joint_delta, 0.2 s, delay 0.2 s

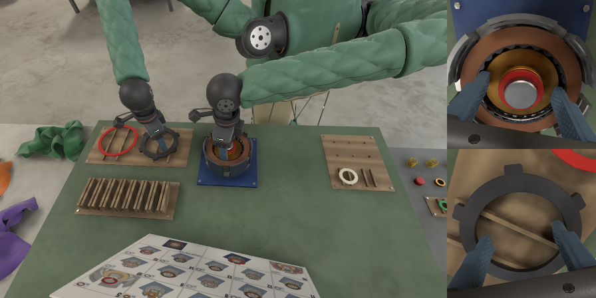R joints 33 135 -57 131 112 -57 70, 326 -676 24, 0 0 -100, -93 -37 0, 69. L joints 115 -18 -97 88 -65 76 -18, 458 -457 84, 0 0 -100, -87 50 0, 73. Torso joints 476. Camera 839 -536 629, -56 10 -82, 24 97 -5

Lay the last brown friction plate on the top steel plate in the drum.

R500500500499501499499512 L499499499499500500499493
